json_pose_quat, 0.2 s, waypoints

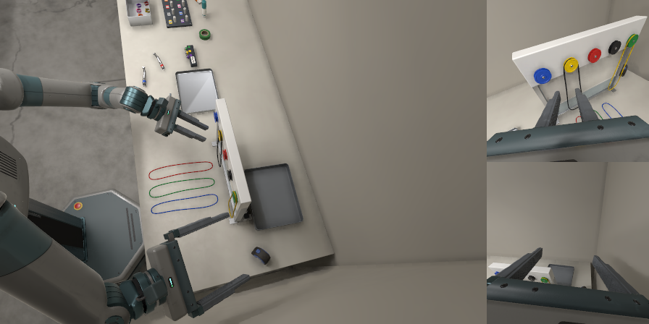R 648 -322 1338, 90 19 -39, 10 -96 -25, 128. L 671 113 1052, 77 -34 -54, -40 -92 0, 38. Base. Camera 593 -355 1949, 20 33 -92, 96 -26 11
{"right": {"position": [0.648, -0.322, 1.338], "rotation": [0.131, -0.833, 0.026, -0.537], "gripper": 0.128}, "left": {"position": [0.671, 0.113, 1.052], "rotation": [0.099, 0.860, -0.179, 0.467], "gripper": 0.038}, "base": [0.000, 0.000, 0.000]}

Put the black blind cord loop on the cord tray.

{"left": {"position": [0.670, 0.113, 1.053]}}
